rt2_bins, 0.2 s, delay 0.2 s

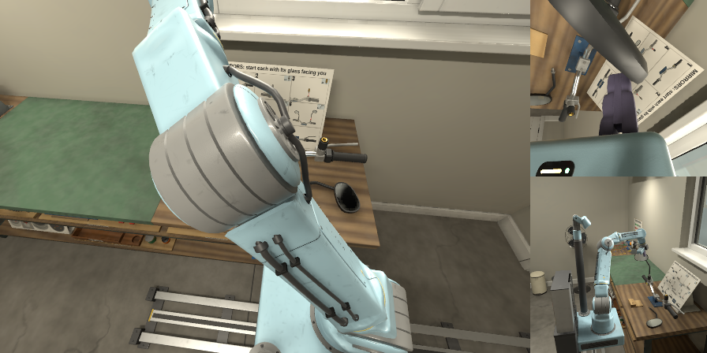R 470 403 358, 27 15 -95, 66 68 30, 0. Base. Camera 12 193 647, 58 7 -81, 12 -99 0

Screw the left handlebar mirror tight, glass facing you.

0 157 139 128 128 128 128 254 128 128 128
